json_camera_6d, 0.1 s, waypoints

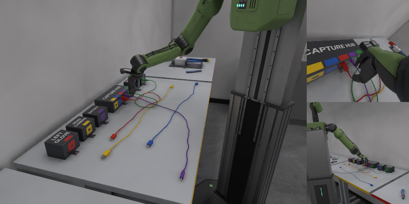R -119 -56 1195, -6 89 45, -24 -45 86, 29, tips 15 25 124, 24 69 125, 6 69 125, -10 40 66. Base. Camera 517, -1 -91 -41
{"arm": {"position": [-0.119, -0.056, 1.195], "rotation": [-0.970, 0.057, -0.235, -0.235, -0.447, 0.863], "gripper": 0.029, "thumb": [0.015, 0.025, 0.124], "index": [0.024, 0.069, 0.125], "middle": [0.006, 0.069, 0.125], "ring": [-0.010, 0.040, 0.066]}, "base": [0.000, 0.000, 0.000]}

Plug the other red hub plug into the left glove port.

{"arm": {"position": [-0.116, -0.056, 1.194], "rotation": [-0.953, 0.087, -0.289, -0.297, -0.439, 0.848], "gripper": 0.029, "thumb": [0.015, 0.025, 0.124], "index": [0.024, 0.069, 0.125], "middle": [0.006, 0.069, 0.125], "ring": [-0.010, 0.040, 0.066]}, "base": [0.000, 0.000, 0.000]}
